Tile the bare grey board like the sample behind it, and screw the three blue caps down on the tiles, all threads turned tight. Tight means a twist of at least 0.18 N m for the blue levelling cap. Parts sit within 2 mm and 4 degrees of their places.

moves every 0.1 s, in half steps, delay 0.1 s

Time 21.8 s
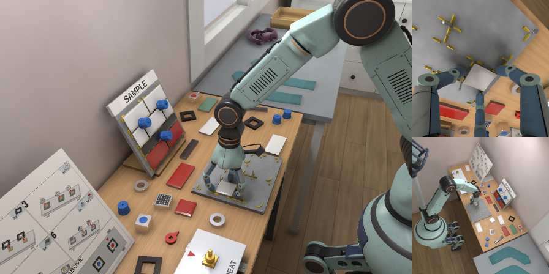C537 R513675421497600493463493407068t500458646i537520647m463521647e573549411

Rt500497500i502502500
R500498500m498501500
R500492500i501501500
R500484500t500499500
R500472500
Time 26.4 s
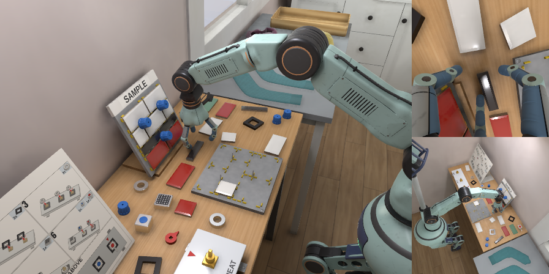C537 R491675480509599513538508408076t500454646i540523646m460523647e556578433

hold
hold
R500502500500508500500t500505497i495497495m505497495
R501500499497518500500t500510492i490494488m511494488
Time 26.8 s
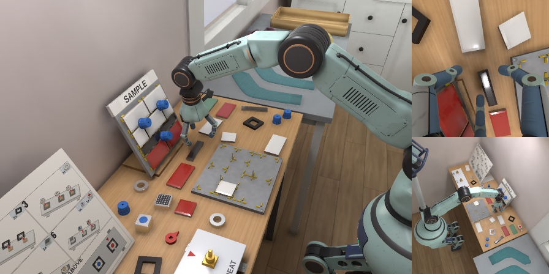C537 R491672480509599513538508408076t500454646i540523646m460523647e556577433

R503500497493534504500t500513488i489494487m512494487
R504500499492548509500t500511489i490494490m510495490
R504500499493560510500t500509494i496498496m503498496
R506500497493566513500i497498499m503498499
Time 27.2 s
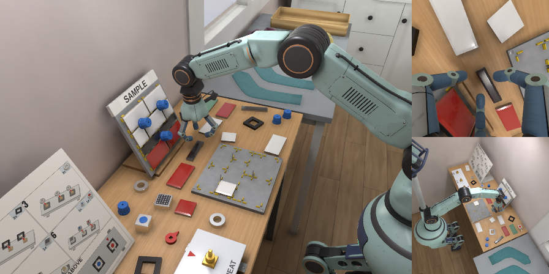C537 R492672479509599507515505401048t500468635i528516634m473516634e557577434

R506500494495560511500t500503499i497498500m503498500
R506500497496546510500t500500501i498499499m502499499
R503504500497530506500t500495503i494497498m506497498
R501508499500516503500t500501500i499500500m501500500
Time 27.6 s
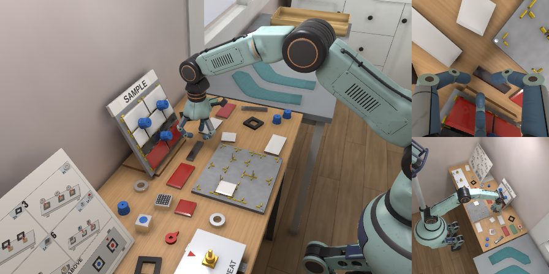C537 R493672478501600501471501404039t500473633i524514632m476514633e559574435

R499512499t500502498
R500512500m499500501
Rm499500500
R500504500
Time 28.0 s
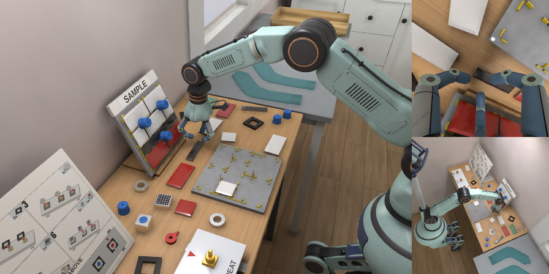C537 R493675478500600501464501407037t500473633i523513632m477513633e560574435

hold
hold
hold
R500510500
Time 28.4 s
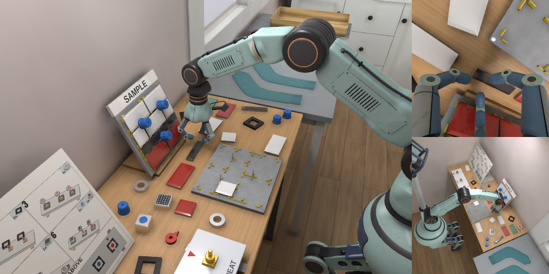C537 R493675478500600501464501407037t500474632i523513632m477513632e559574436

R500520500
R500528500
R500530500
R500528500
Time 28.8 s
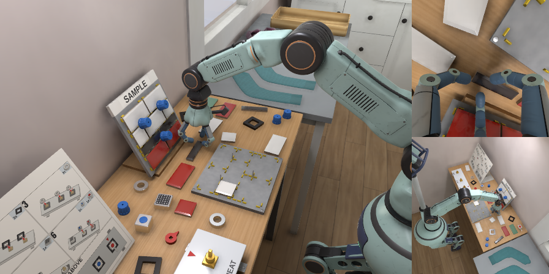C537 R493680478500600501465501407037t500474632i523513632m477513632e559576436

R500522500
R500514500
R500506500
R500506500
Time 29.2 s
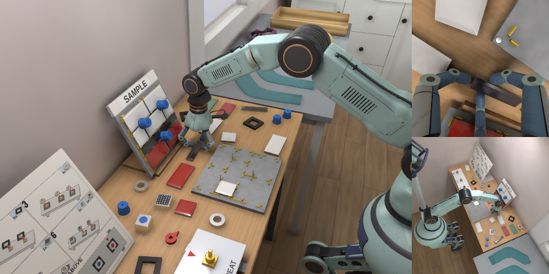C537 R493683478500600501465501406037t500474632i523513632m477513632e557578437

Rt500505501i496498501m504498501
hold
hold
Rt500503500i496497500m504498500
Ri500499500m500500501
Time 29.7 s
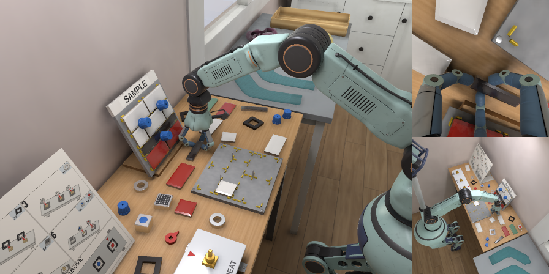C537 R493683478500600501465501406029t500478633i519511632m480511632e557579437

Rt500498500m501500500
Rt500500499i497498498m503498498
Rt500503498i493496497m506496497
Rt500505498i492496496m508496496
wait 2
R500502500
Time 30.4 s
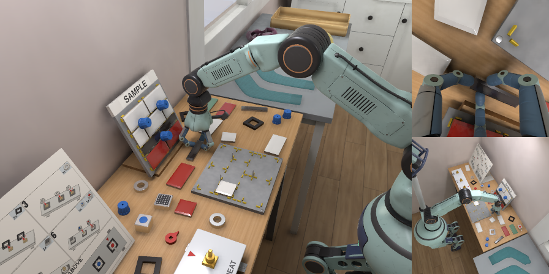C537 R493684478500600501465501406026t500479631i518510631m482510631e557579437

R501496499
R501488499
R500478500
R501470499
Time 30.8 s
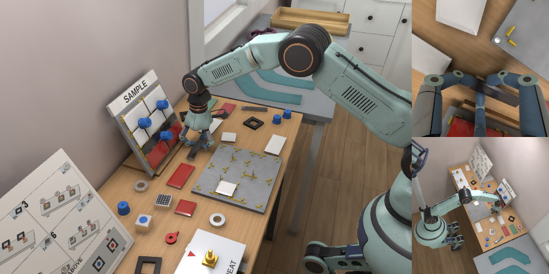C537 R493682478500600501465501406026t500480631i518510631m482510632e558578436

R504464496
R514462483
R525464468
R540472450497502500500
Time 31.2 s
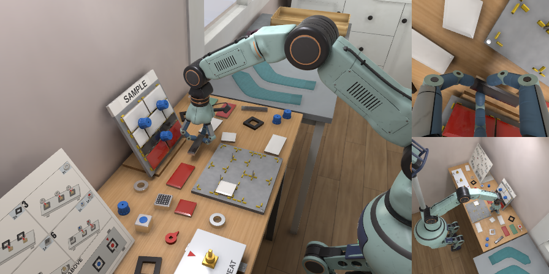C537 R495674475500600501465501406026t500480631i518510631m482510632e560572434

R550480437
R558488425500502500500
R561494422
R562496421499502499500
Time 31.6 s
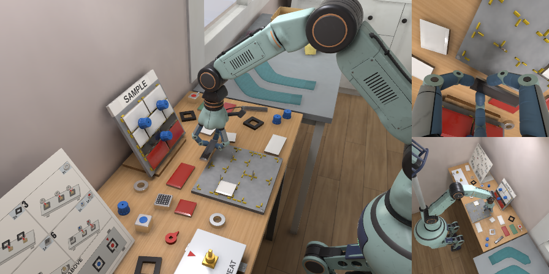C537 R506671461499600500463500407026t500480631i518510631m482510632e568559427

R562498421499502499500
R564500422
R562500421499502499500
R555500431
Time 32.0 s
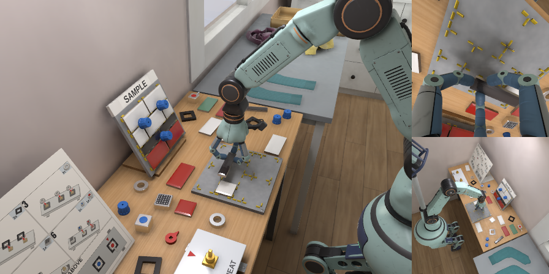C537 R520670444499600500462500407026t500480631i518510631m482510632e577548418

R546500444
R532502461
R517502477
R508504489499502499500
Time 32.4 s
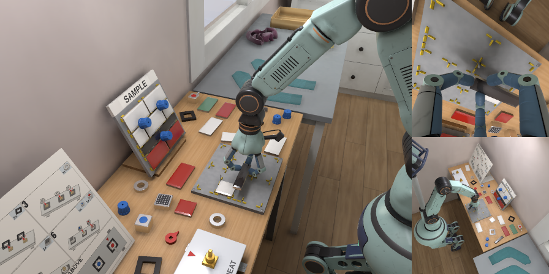C537 R528671433499600500462500408026t500480631i518510631m482510632e583543413

R503506497
R500506500
hold
hold
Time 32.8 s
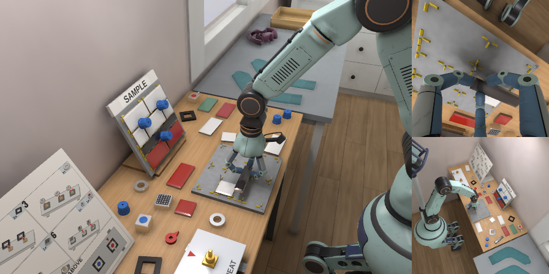C537 R529672432500600500461500408026t500480631i518510631m482510632e583543412

hold
R499508501503500497500
R499516504507502496500
R500522503507502496500
R500524500
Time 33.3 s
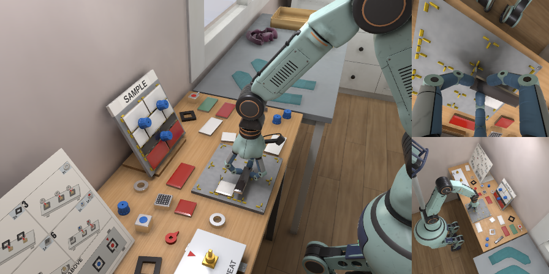C537 R529673432502600502460502408026t500480631i518510631m482510632e581544412

R500524500501500499500i492498496m507496496
R500520500
R500512500
R500508500
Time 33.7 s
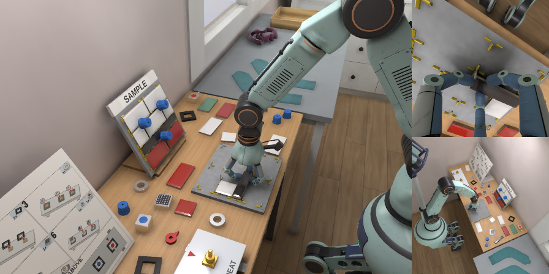C537 R529678432503600504460505408026t500480632i518510631m482510632e578546413

hold
R500502500
R500502500
hold
hold
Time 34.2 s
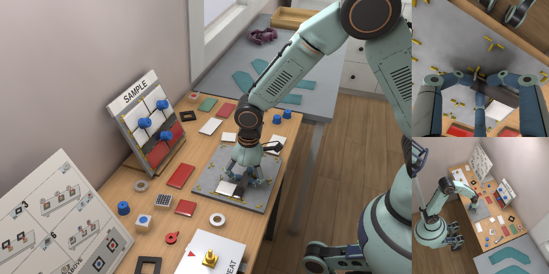C537 R529679432503600504460505408025t500480631i518511631m482510631e577547413

Rt500501499i496498498m504498498
Rt500500501i499500500m501500500
Rt500498500i502501500m498501500
Rt500497500i502502500m497502500
Rt500497500m498501500
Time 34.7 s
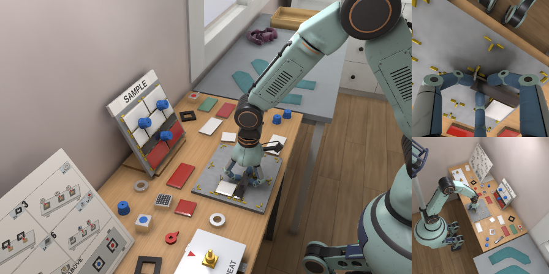C537 R529679432503600504460505408028t500479631i520511632m480511632e577547413

Ri501501500
Rt500498501
hold
Rt500496501i502501500m498501500
R500498500t500495501
R500496500t500497501m498501500
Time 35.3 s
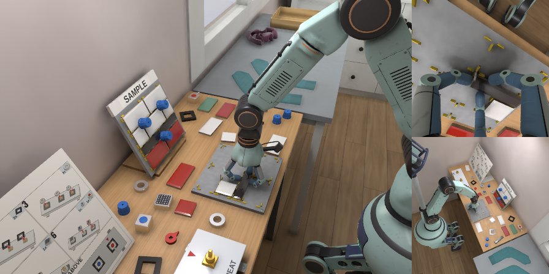C537 R529679432503600504460505408034t500475632i521513632m478512632e577547413

R500496500i502501500m499501500
R500498500m499501501
R500498500i501500501
hold
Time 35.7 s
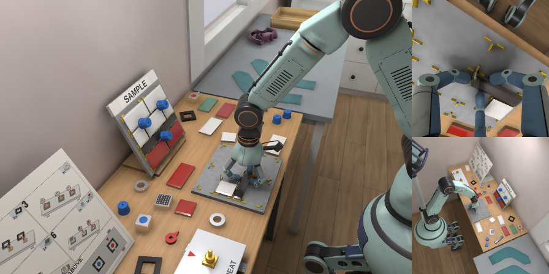C537 R529679432503600504460504408038t500473632i523514632m477513632e577546413

hold
hold
R500494500m500501500
R500486500
R500470500
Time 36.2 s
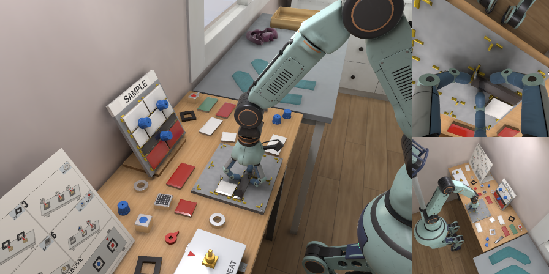C537 R529678432503600504460505408039t500473632i524514633m477513633e578546413

R501458501t500495501i505503501m495503501
R506458508t500492507i513507512m487507512
R512464517t500486513i512507512
R522476535t500489511i509505510m491505510
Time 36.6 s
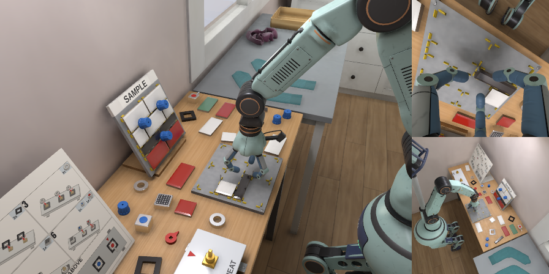C537 R530669434503600504460504409054t500467637i531518640m469518639e583543412

R534488552499502501500i503502503
R545496568
R552498581499502501500t500498500
R555500584499504501500
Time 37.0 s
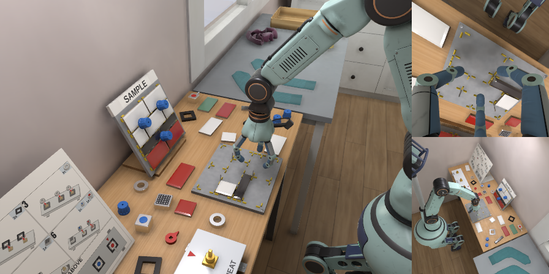C537 R538667446502600503459503409069t500458646i537521645m463521646e588540414

R555500584t500499500
R555500584500502500500
R557500585499502501500
R554500582499502501500
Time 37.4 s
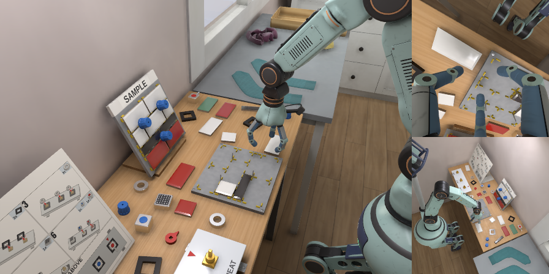C537 R551667464501600501457501410070t500457646i537521645m463521646e592540420

R550500578500502500500
R541504564500502500500
R529506548
R519514527
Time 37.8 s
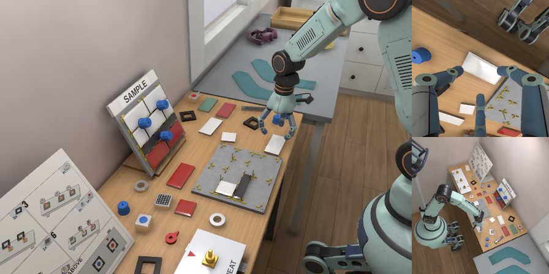C537 R561667480500600500456500410070t500457646i537521645m463521646e593542427

R509524511
R501522504
R499514501
R500506500
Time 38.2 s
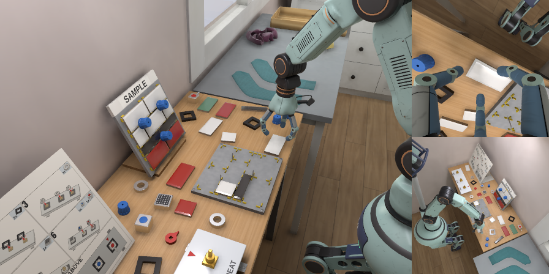C537 R562671483500600500456500410070t500457646i537521645m463521646e592544431

R500502500
hold
hold
R501514501
R503528503
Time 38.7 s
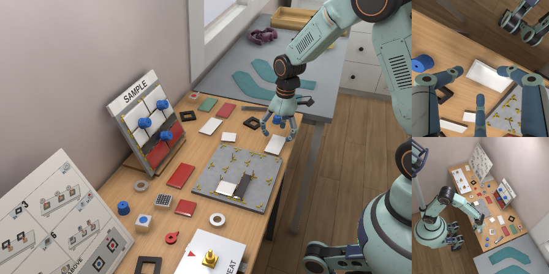C537 R562672483500600500456500410070t500457646i537521645m463521646e592545431

R503534503
R501532501
R501524499
R499512499t500503497i498499498m502499498
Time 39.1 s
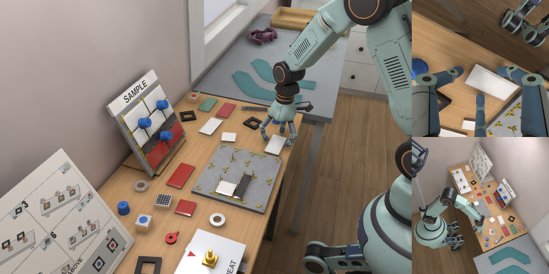C537 R563679483500600500456500410070t500457646i537521645m463521646e590548435

R501508499500502500500t500504499i495497499m504497499
R500508500t500508499i490494498m510494498
R500508500t500511498i486492496m515491496
R500510500t500510497
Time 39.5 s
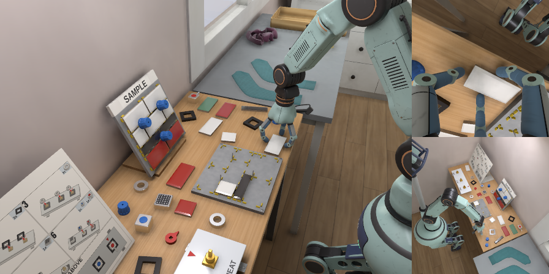C537 R563680483500600500455500411063t500460644i534519644m466520644e589548436

R500510497
Rm509497498
Rt500502500
Ri491498498
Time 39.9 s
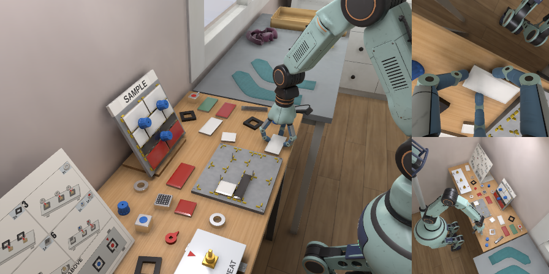C537 R563680483500600500455500411051t500468642i531515642m469515642e589548436

Rm509498498
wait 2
R501504499
R501500499
R501490499
R501478499
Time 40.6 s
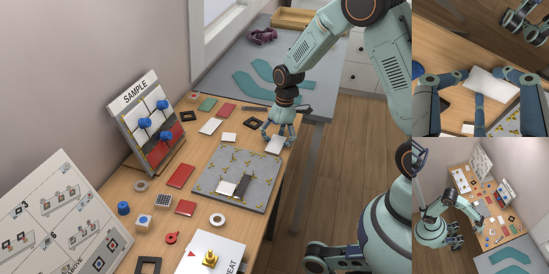C537 R563680483500600500455500411051t500468642i531515642m469515643e589548436

R497466497
R493460493
R480462481500498500500i490498497
R463466467t500502499
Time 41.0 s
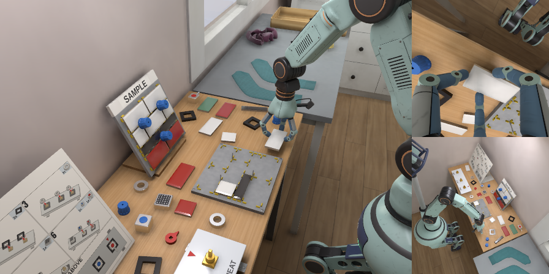C537 R562673482500600501455500411051t500468643i531515642m469515643e591545432

R445474450500498500500
R434484436499496501500
R427492429497496500500
R422496428499496499500
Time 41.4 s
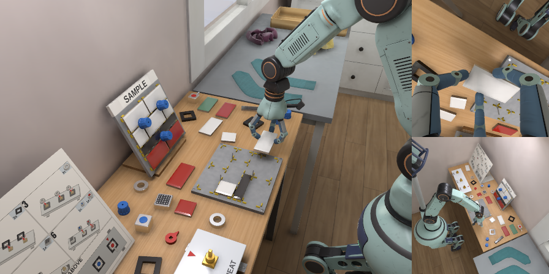C537 R549668470500600500457500410051t500468642i531515642m469515643e591543425

R422498431500496500500
R425500431499496501500m510498498
R431500433
R441500443499498501500
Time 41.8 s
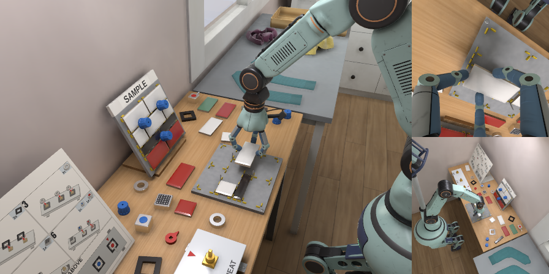C537 R532668454500600500460501408051t500468642i530515642m469516643e585544420

R457500461499498501500t500501500m510498497
R473502476
R487504490
R497506497i491498498
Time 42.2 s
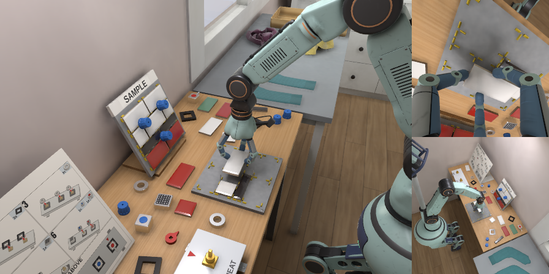C537 R524668447500600500461500408051t500468642i531515642m469516643e581545417

R500504500
R500502500
Ri490498497
hold
hold
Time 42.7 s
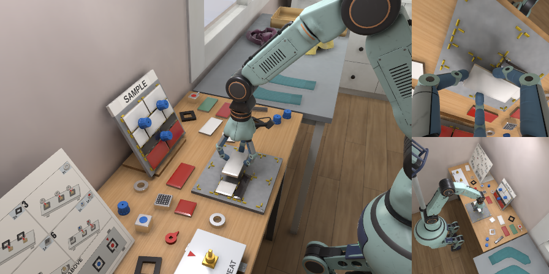C537 R523669447500600500461500408051t500468642i531516643m470516643e580546418

R500506500499500501500m510499497
R499514501496500501500
R499522501496500501500
R500524500496500501500m510498497
R500522500
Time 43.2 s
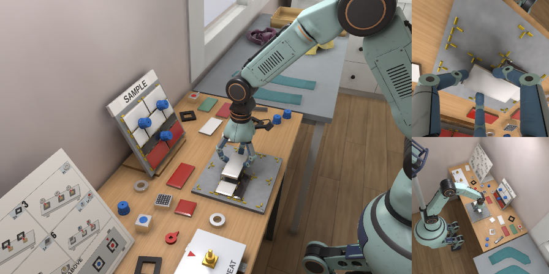C537 R523672447499600498461498408051t500468642i531516643m470516643e578547419

R501518501
R500512500
R500506500
R500504500
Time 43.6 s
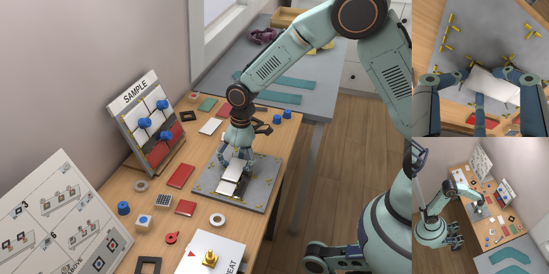C537 R523676447499600497461496408051t500468642i531516643m470516643e577549420

Ri490499497
hold
hold
R500502500t500501500i495499499m505499499
R500498500t500500499i499500500m500499500
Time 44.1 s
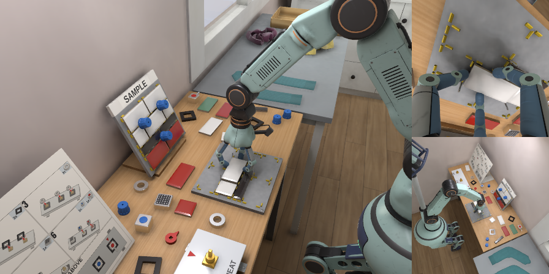C537 R523676447498600497461496408051t500468642i531516642m470516642e576549420

R500496500t500498503i502501503m498501503
R500492500t500496504i503502504m497502504
R500492500t500493504i505504504m495504504
R500494500t500492502i505504502m495504502
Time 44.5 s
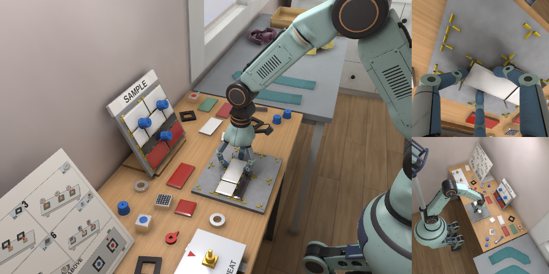C537 R523675447499600497461496408058t500465645i533517646m467517646e577549420

Rt500492500i504504500m495504500
Rt500494500i504503500
Rm497502500
hold
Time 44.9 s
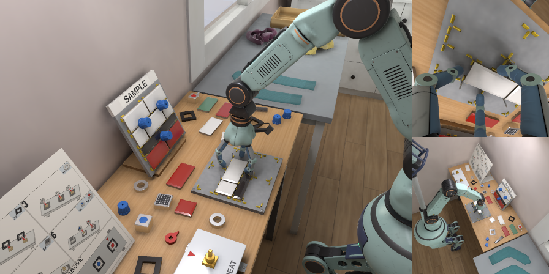C537 R523675447499600497461496408073t500456646i538522647m462522646e577548420

Rt500499500i501501500m499501500
R500492500
R500482500
R500472500
R501466501t500505496i495497495m505497495
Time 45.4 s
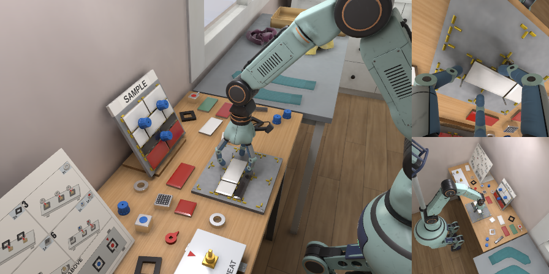C537 R523673447499600497461496408074t500455646i539522647m461522647e578548419

R504472510500504500500t500510492i489494488m511494488
R509482522501510499500t500513487i489494487m511494487
R516492546501520499500t500511490i490495491m510495491
R525498569500528500500t500508494i497499496m503499496
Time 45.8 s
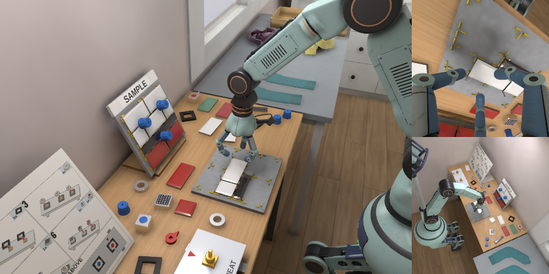C537 R524667449499600497457497410053t500465639i529517637m471517637e581545419

R533500587500536500500i497499499m503498499
R537500597501542499500t500503499i497498499m503498499
R540502600501544499500t500497504i496497498m504497498
R540500603501544499500t500493504i498499500m502499500
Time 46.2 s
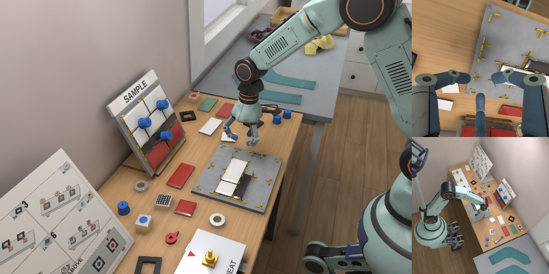C537 R531667467498600498435497424041t500473633i525515633m475514633e583547425

R539500604501544499500t500501499i501500500m500500501
R537500603501544499500i500500501m500500501
R539500601503544497500
R539500601504544499500
